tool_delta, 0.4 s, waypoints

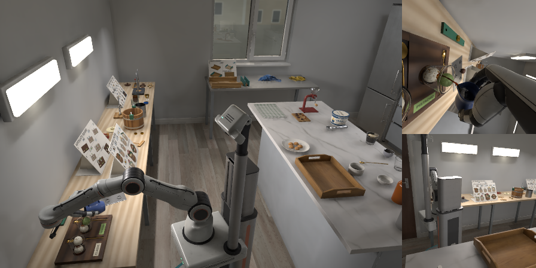R -579 1087 1151, 69 54 48, -58 1 82, 63, tips 21 25 177, 30 109 178, 6 110 178, -18 103 173, -39 117 155. Base. Camera 1242, 1 47 88, 100 -1 0

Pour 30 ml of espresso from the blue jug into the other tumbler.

R500500500500500500485t500524495i500487498m501490498r500501500l500500500 B500500500
